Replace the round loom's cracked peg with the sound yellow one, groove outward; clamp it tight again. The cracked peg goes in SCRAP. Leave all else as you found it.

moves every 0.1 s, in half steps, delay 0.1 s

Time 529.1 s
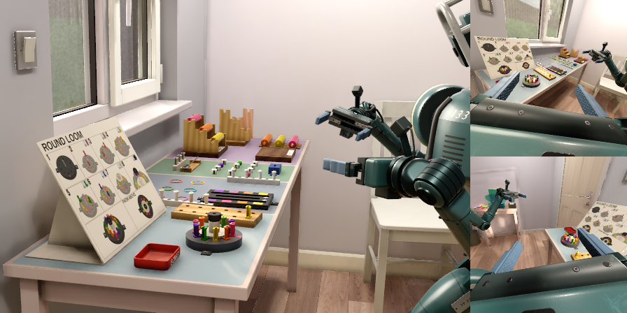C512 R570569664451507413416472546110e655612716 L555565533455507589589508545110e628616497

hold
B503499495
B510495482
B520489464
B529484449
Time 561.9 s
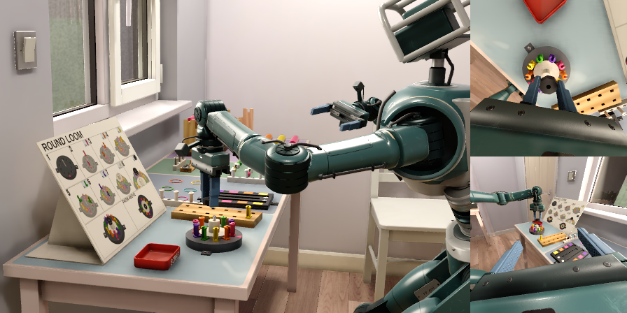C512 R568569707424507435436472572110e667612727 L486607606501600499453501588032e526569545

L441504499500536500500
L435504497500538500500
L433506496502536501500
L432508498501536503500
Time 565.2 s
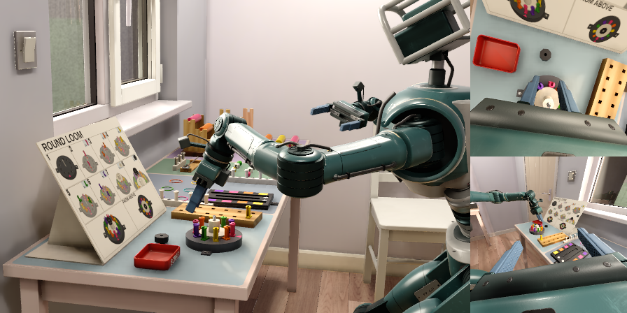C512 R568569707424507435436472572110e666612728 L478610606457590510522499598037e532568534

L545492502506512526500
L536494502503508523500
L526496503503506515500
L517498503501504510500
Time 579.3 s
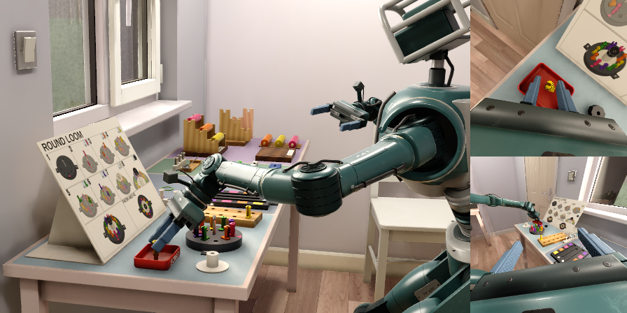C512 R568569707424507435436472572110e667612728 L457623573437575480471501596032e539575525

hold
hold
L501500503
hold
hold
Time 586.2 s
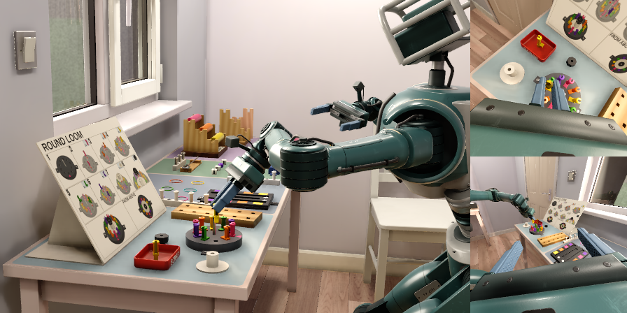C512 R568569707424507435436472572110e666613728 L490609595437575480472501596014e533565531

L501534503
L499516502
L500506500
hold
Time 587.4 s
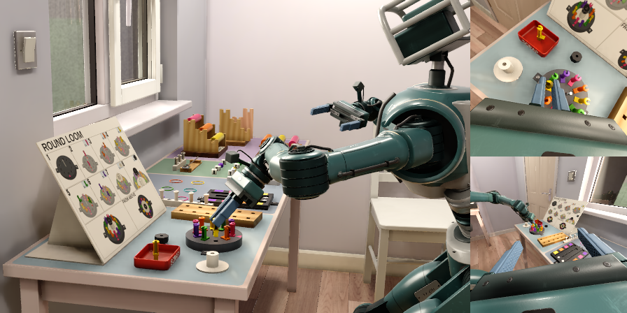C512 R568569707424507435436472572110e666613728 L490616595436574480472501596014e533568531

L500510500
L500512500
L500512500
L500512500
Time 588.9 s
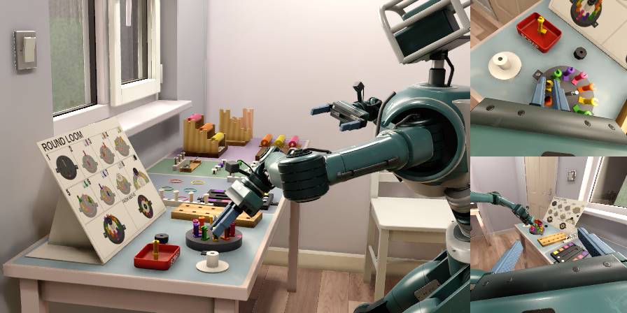C512 R568569707424507435436472572110e667612728 L490621595436574480471501596014e533570532

hold
hold
L500500500500500500510
L500500500500500500509
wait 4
L500488500
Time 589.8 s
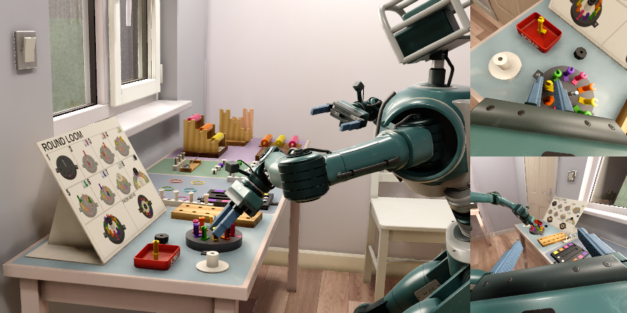C512 R568569707424507435436472572110e666612728 L490621595436574480471501596023e533570532

L501474498
L500458491
L500452479500502500518
L498466455501512498500
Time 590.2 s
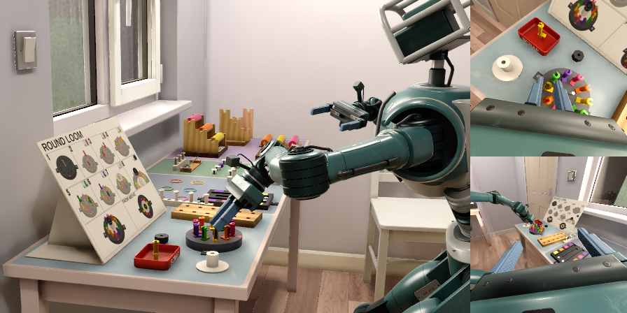C512 R568569707424507435436472572110e666612728 L490616594436574480471501596023e533568531

L496490434501520498500
L497506420501524498500
L498510418500524496500
L499508428499520497500
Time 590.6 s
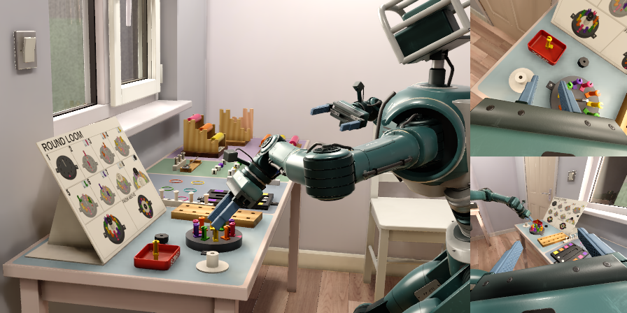C512 R568569707424507435436472572110e666612728 L489613582435575489483500599041e545565516

L499508444501516498500
L499508461501512498500
L497504473
L498502487500502500500
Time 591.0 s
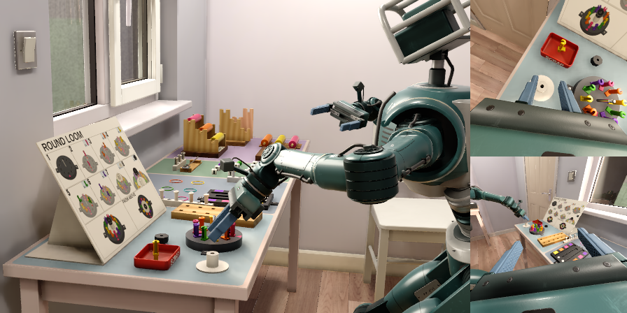C512 R569569707424507435436472572110e666612728 L489614569436577497495500600041e560562505

hold
hold
hold
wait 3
L500510500
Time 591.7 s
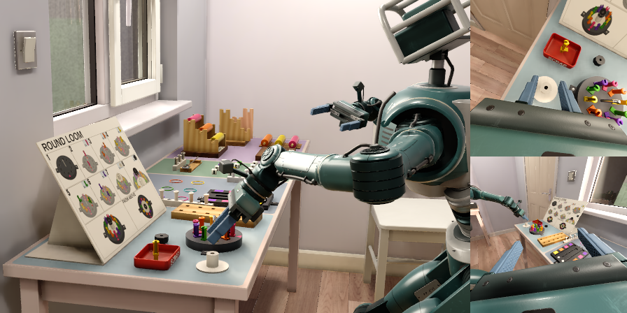C512 R568569707424507435436472572110e666612728 L489615568436577498496500600041e561562504

L500522500499502497500
L499532502
L499534502
L500536500
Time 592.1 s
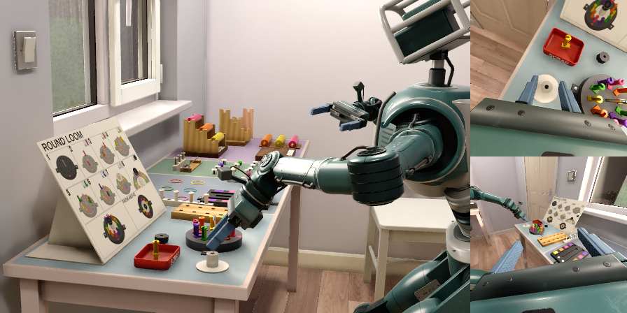C512 R568569707424507435436472572110e666612728 L489620568437577498497501600041e560563504

L501532498
L500526500
L500520500
L500512500
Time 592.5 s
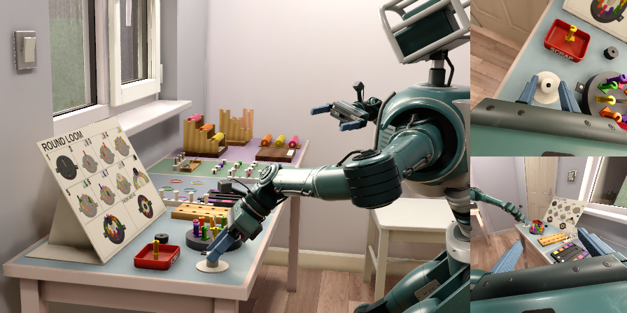C512 R568569707424507435436472572110e666612728 L489626568437577498497500600041e559564505

hold
hold
hold
L500500500500500500477
hold
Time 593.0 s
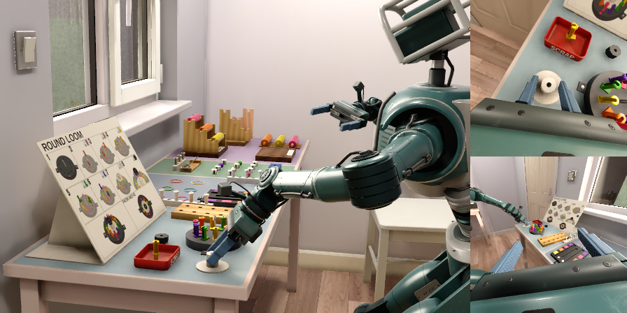C512 R568569707424507435436472572110e666612728 L489627568437577498497501600041e559565505

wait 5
L500500500500500500490
hold
hold
hold
hold
L500486500
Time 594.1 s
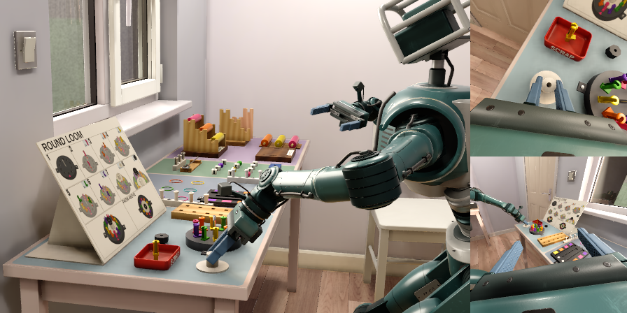C512 R568569707424507435436472572110e666612728 L489627568437577498497501600025e559565505

L500470500
L500448500
L501434505
L500432528500506500500
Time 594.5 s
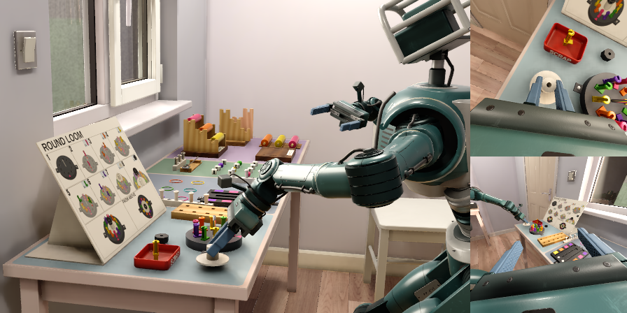C512 R568569707424507435436472572110e666612728 L489621568437577498497500600025e560564505

L499438555500512500500e467488518
L498460584498520499500
L498480600500526500500
L498490605501526498500
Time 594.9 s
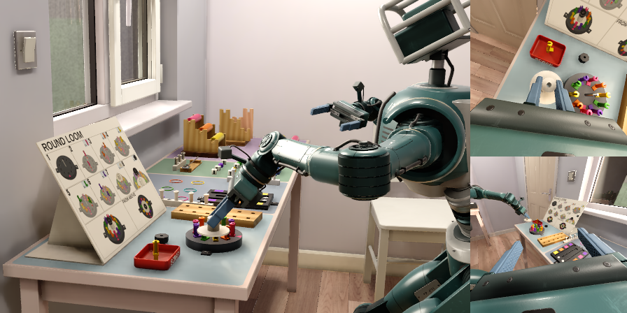C512 R569569707424507435436472572110e666612728 L488608579437578503506501600025e554562508

L498492600500526500500
L499492587500522500500
L501494572502518501500
L499496550502512501500e474494529
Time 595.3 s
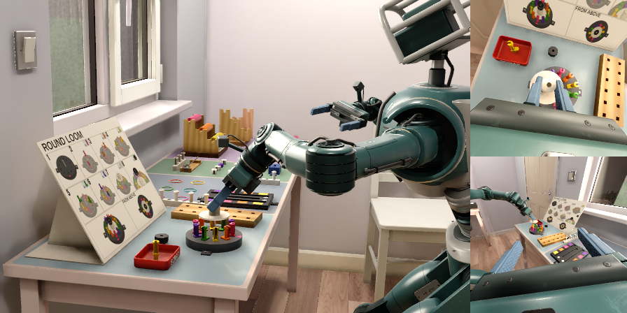C512 R568569707424507435436472572110e667612728 L488607599439578514524501597025e542563519

L500498532500508500500
L498498515501504498500
L500500504
L500500500
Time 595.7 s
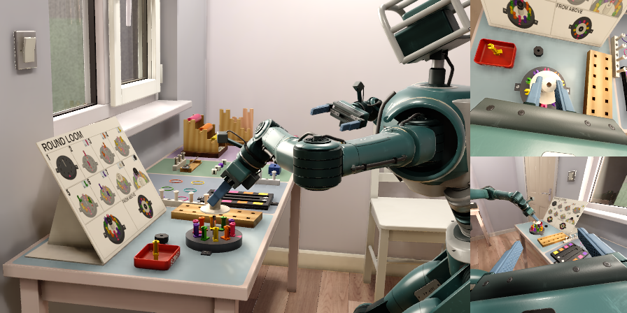C512 R568569707424507435436472572110e667612728 L488606607440578519530500595025e538562523

hold
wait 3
L500502500
L500508500499500502500
L498512499
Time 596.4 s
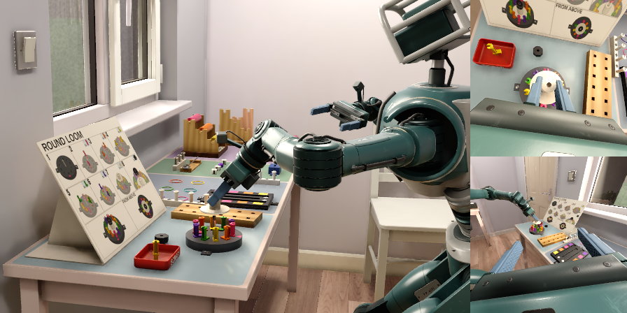C512 R568569707424507435436472572110e667612728 L488606607440578519530500595025e538562523

L500512500
L501510498
L501510498
L498512499
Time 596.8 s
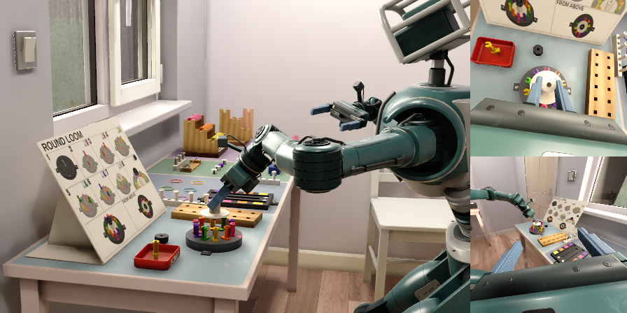C512 R568569707424507435436472572110e667612728 L488609607440578519530501595025e538563523

L500512500
L500508500
hold
hold
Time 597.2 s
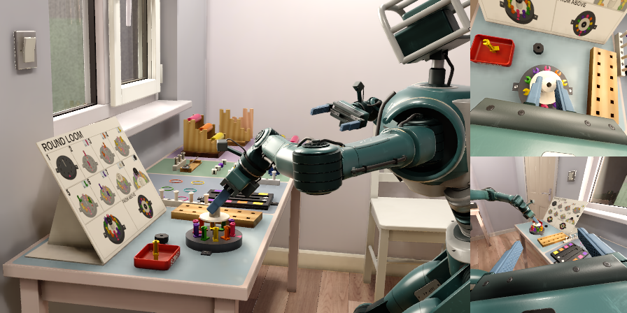C512 R568569707424507435436472572110e667612728 L488611607440578519530501595025e538564523

L500500500
hold
L500506500
L500514500
L500524500
L500532500
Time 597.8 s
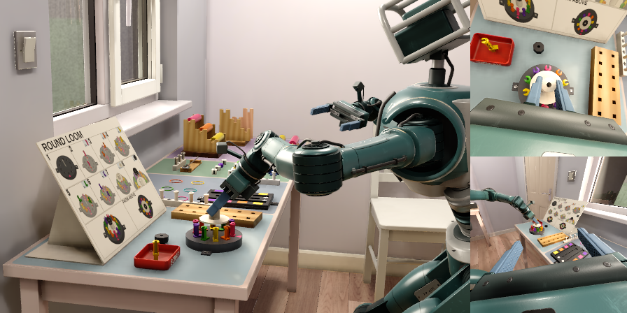C512 R568569707424507435436472572110e667612728 L488613607440577519530500595025e538565523

L500534500
L500528500
L500520500
L500514500
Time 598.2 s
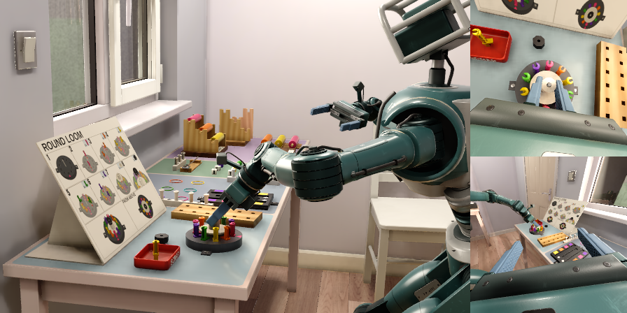C512 R568569707424507435436472572110e667612728 L488619607440578519530500595025e538567524

L500508500500500500511
hold
hold
hold
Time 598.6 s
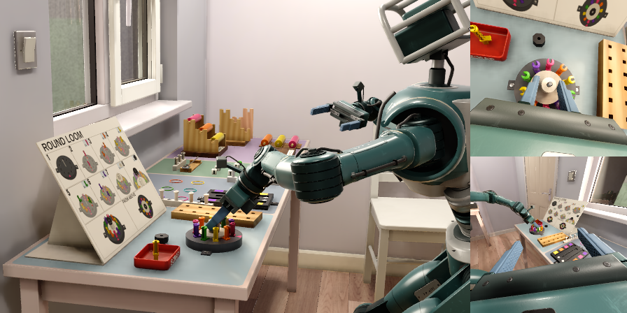C512 R568569707424507435436472572110e667612728 L488621607440578519530500595036e538568524

hold
L500500500
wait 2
L500486500
L498470499500500500510
L488456500499500497500
L478456499499498493500
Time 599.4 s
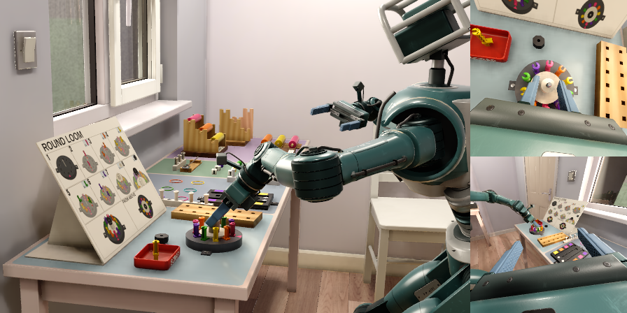C512 R568569707424507435436472572110e667612728 L488618607440578519530500595037e538567524

L467472497497494482500
L463498497494490471500e473484535
L453510498495488465500e468482544
L448514498495488465500e467488550
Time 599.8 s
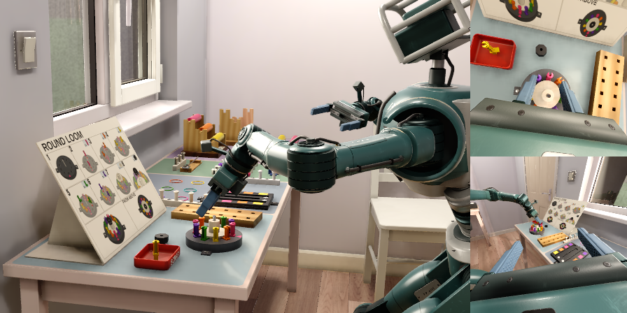C512 R569569707424507435436472572110e667612728 L482612607450585514526499597046e535563528

Re499500502 L445516496493488464500e465498561
L446516497492490466500
L446516497494488467500
L446516497494488467500
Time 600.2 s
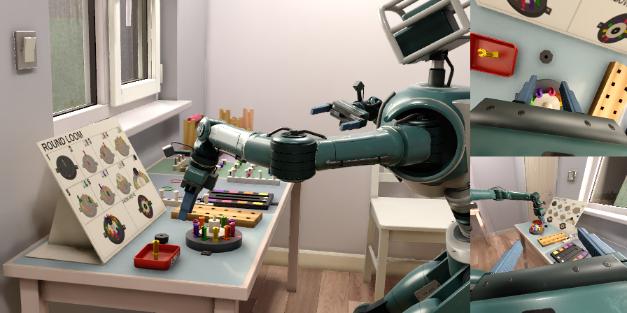C512 R568569707424507435436472572110e666612728 L470615606473596506518498598046e528562540

L454512497495490469500
L461508496495492476500
L471506495496494484500
L481504496496496491500
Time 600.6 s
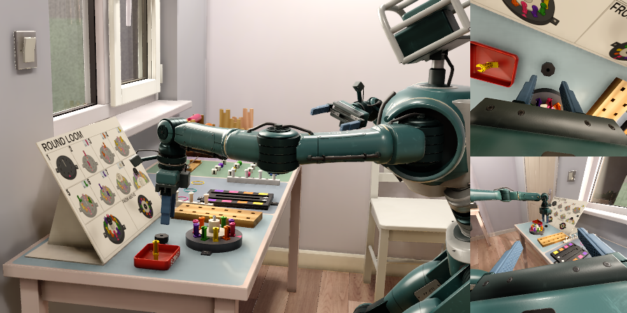C512 R568569707424507435436472572110e667612728 L461618606495600501510499599046e522562558

L492502498499496497500
L496500500500498500500
hold
hold
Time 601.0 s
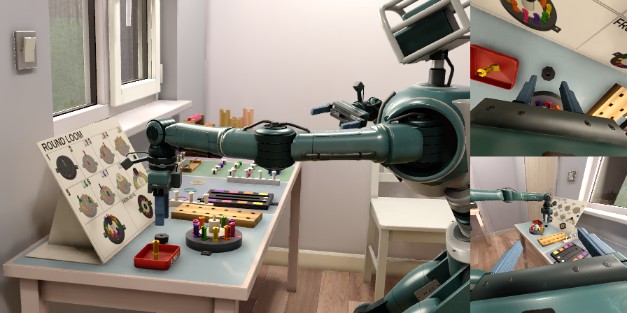C512 R568569707424507435436472572110e667612728 L458618606500600500508500600046e521562564

hold
hold
hold
L501512498500498500500
L501524498498498499500
